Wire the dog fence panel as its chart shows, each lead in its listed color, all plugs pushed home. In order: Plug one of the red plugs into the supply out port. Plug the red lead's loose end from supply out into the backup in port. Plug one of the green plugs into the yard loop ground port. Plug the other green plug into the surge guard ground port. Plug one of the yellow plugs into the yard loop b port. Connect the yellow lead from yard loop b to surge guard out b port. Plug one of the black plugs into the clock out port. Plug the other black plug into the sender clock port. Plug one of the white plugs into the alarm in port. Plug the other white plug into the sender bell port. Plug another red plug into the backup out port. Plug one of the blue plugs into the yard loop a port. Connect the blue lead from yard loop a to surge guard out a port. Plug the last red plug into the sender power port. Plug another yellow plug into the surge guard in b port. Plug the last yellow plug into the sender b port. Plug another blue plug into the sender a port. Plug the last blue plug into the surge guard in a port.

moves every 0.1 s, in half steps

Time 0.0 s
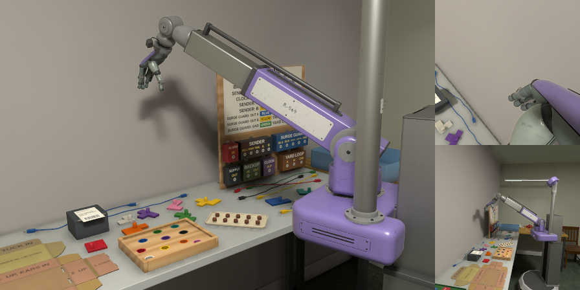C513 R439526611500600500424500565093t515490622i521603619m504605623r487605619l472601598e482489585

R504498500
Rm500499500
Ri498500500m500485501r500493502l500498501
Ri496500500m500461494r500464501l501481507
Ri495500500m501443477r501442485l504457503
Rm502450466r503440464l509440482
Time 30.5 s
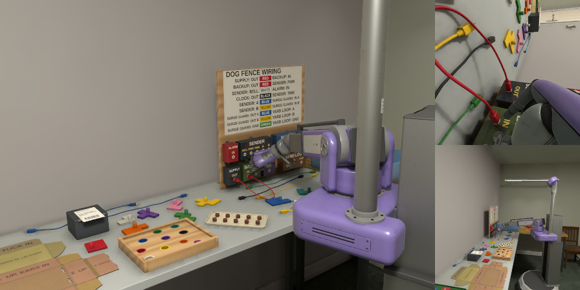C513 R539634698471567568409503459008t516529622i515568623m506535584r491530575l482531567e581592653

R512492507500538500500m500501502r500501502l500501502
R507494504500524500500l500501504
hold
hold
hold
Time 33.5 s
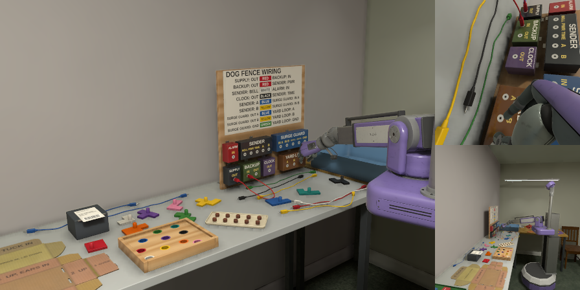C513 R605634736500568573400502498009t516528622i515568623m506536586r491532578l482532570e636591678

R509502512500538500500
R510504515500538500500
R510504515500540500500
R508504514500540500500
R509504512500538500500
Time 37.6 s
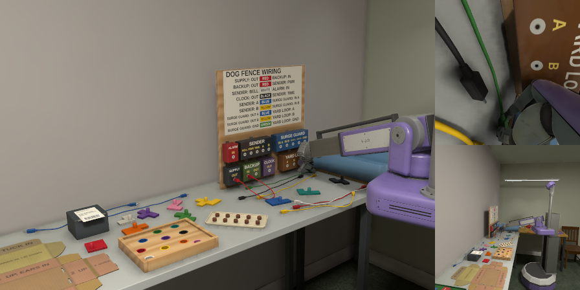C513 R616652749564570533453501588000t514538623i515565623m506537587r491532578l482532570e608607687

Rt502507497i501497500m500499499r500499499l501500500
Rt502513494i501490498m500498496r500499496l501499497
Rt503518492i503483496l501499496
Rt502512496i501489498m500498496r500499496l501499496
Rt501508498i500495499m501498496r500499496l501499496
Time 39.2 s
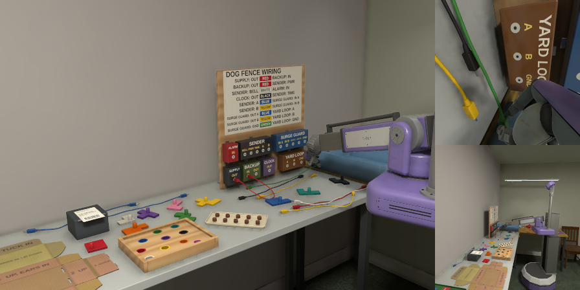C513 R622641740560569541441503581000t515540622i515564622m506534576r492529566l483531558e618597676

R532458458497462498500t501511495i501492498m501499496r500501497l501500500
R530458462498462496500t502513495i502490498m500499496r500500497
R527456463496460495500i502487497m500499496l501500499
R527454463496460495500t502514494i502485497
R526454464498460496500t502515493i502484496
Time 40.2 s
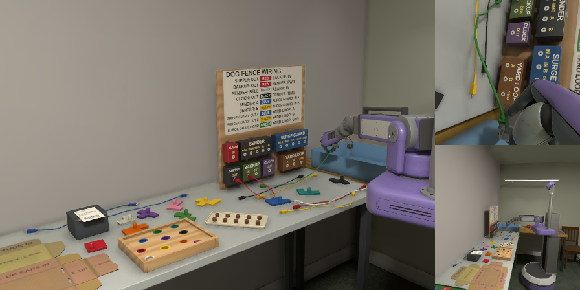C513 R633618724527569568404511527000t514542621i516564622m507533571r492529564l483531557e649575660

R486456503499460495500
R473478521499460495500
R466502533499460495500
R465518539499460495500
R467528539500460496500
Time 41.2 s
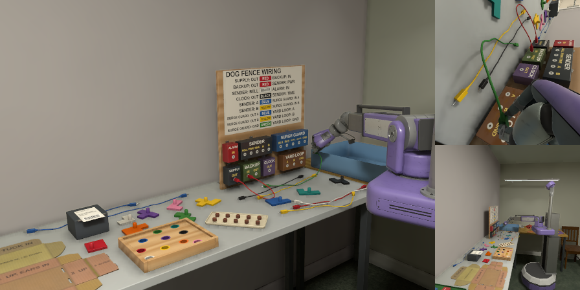C513 R619624738484568572411520460000t514542621i516564622m507533571r492529564l483531557e651579690

R481550528502466497500
R479558527499470497500t501510496i501489498
R481562524499480497500t501506498i501494499l500500501
R484554519501490498500m500500501
R491538511l500500502
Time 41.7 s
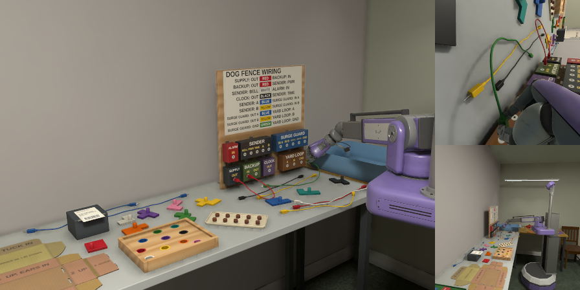C513 R614638744470568567422523442000t514541622i516564623m507533571r492529564l483531557e650591703

R495516504r499501499
hold
hold
hold
R497498505
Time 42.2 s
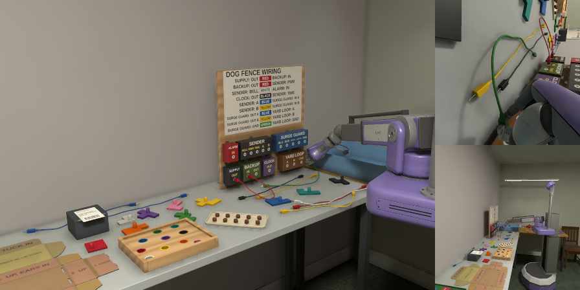C513 R613641745470568567422523442000t514541622i516564623m507533571r492529565l482531558e649593704

R494498510
R493498512
R493496512499500502500
R494496510
R494498510
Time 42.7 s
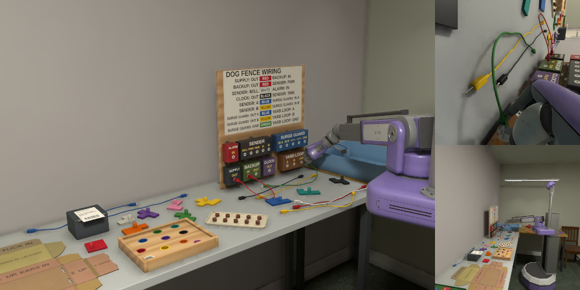C513 R611641748470568567421522442000t514541622i516564623m507533571r492529565l482531558e648593708

R492498509
R492498509
R495498509500498500500
R495498509500496500500
R497498505
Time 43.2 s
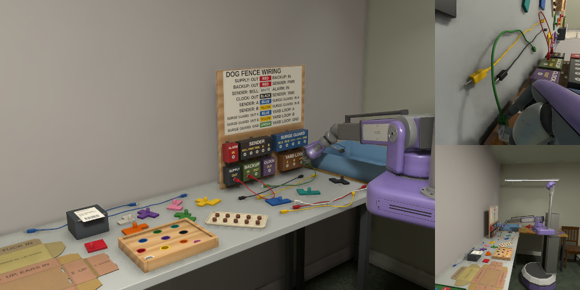C513 R609641751469568566422522441000t515541622i516564623m507533571r492529565l482531558e647593711

hold
Rt501509496i500492498l501500501
Rt502511496i501491498
Rt502512495i502488497m500500499r500500498l501500500
Rt501506498i501493499
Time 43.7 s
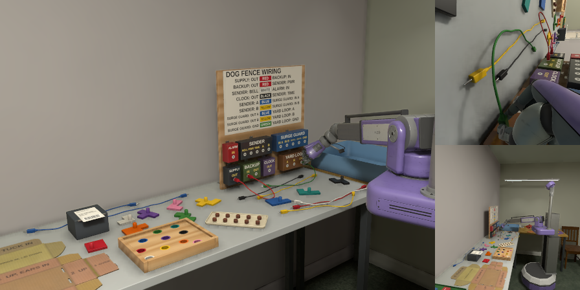C513 R609641751468568566423522441000t515542622i516564622m507533571r492529564l483531557e646593711

R500498500t501510496i501489498r500500499l501500501
R500498500500498500500t501513495i501486497l501500501
R499496502t502515494i502484496r500500499
R499496506500496500500t502519491i503481495l501500500
R498498508501496498500t503522489i504478493
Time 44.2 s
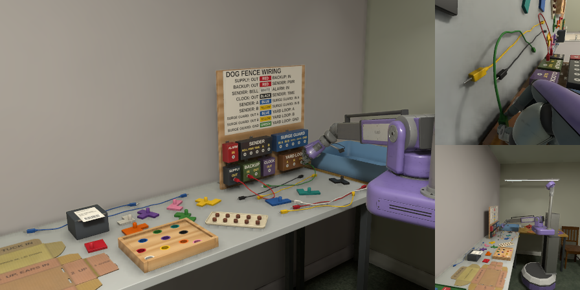C513 R609640751467568566424522439000t515541622i516563622m507533571r492529564l483531557e646593712

R497500510501494498500t503525487i504475492
R496498511500494500500t504527485i504472489
R495498513500494500500t505529483i505469488
R493500515500494500500m500499499r499500498
R492500516502494501500t504528484
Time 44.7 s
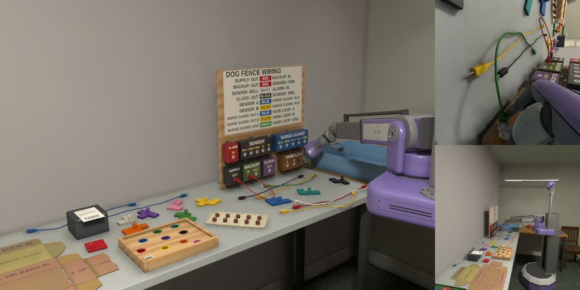C513 R608640753464568564427522435000t516544620i516564623m507533571r492529564l483531557e646593716

R494502517502492501500t503526485i505467487
R494502517500494500500
R492502516500496500500t501524487i505468488m500500499
R493502515
Rt502526485
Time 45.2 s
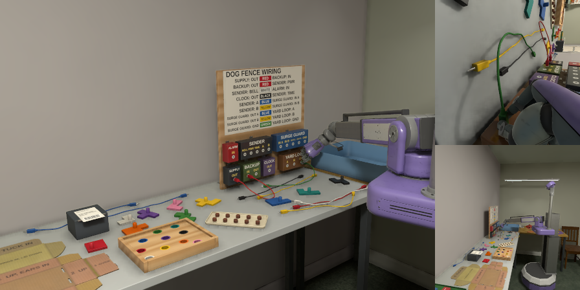C513 R608640754461568562430522432000t518546620i516566623m507533570r492529564l483531557e646593719

hold
hold
R497502505t500514494i502482496r500500499
R501502498t499500500i500499500r501500500l501500500
R501502498i500501500r499500500l499500500
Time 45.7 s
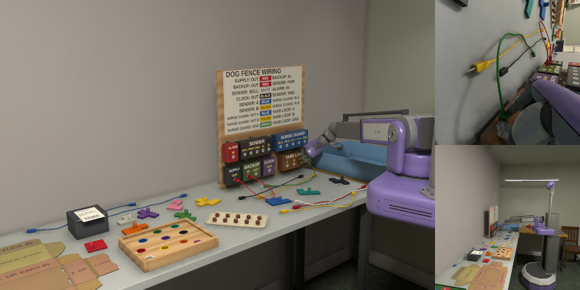C513 R608640754461568562430522432000t518544621i516568623m507533570r493529564l483531557e646593719

Rt500500499r499500500l499500500
R501500498t500500499i501500500l500500501
R503496495t500500499i500501500l501500500
R506488494t500497500i500503500
R506480490i500503500
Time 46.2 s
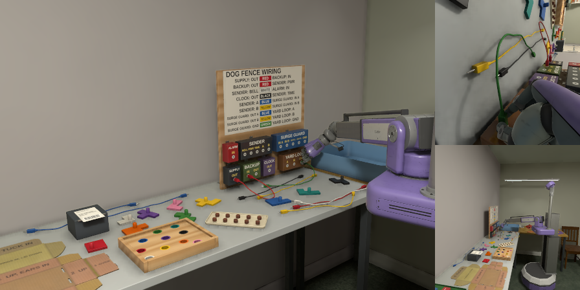C513 R609639753461568562430522432000t518542620i516571623m507533570r492529564l482530556e647592718

R499474474497508498500
R490472462491518495500t499495501i499500500m500500503r500500503l501500504
R481478458487526490500t498491501i499498499m500502511r500499506l501499506
R476484462485532491500t498491501i499497499m500501508r500501509l500501506
R473488467484534492500t498493501i499497500m500500508l500500507
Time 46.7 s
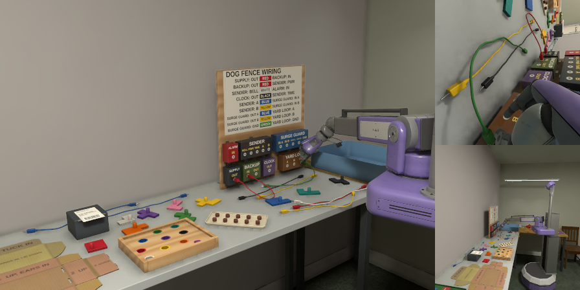C513 R606634745478576562419521445005t516532621i515569623m507534578r492529572l482530563e641586708

R474490470482536491500i500497500m499501506l500502508
R474492470482536491500i500497500r500502504l500502507
R474492470481536493500m500501503r500501503l500502504
R473494472481536496500m500501503
R472494474481536496500m500501502r500500501
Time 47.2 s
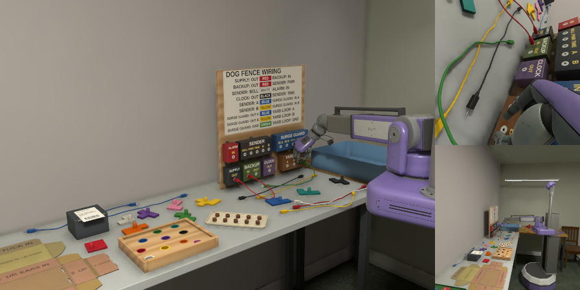C513 R600633739498585553408519467006t515530622i515566623m507534585r492531577l482532570e630581700

R472496474480536498500m500502502l500500501
R472496474481534500500
R473496472481534500500
R473496472481536500500
R472496474480536502500
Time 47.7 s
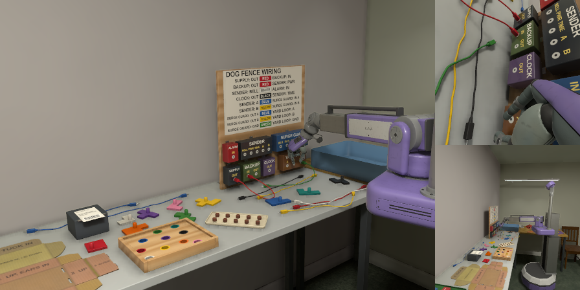C513 R593633731514593534401516496007t515530622i515566623m507536587r492531578l482532570e620578694

R473498475479536504500
R473498475481536505500
R475498476481536505500
R475498476481536508500
R475498476481534508500
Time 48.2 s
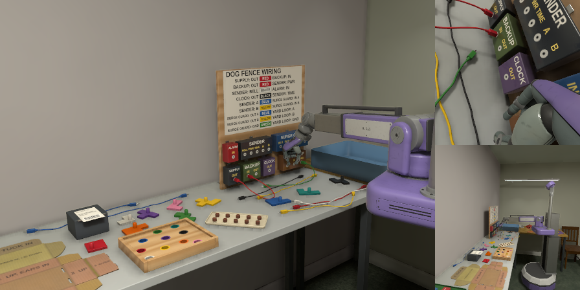C513 R586633724517598513404513525007t515530622i515566623m507536587r492531578l482532570e614577691

R475500476483534509500
R475500476483536509500
R475500476484536511500
R476500474483536513500
R476502474485536514500
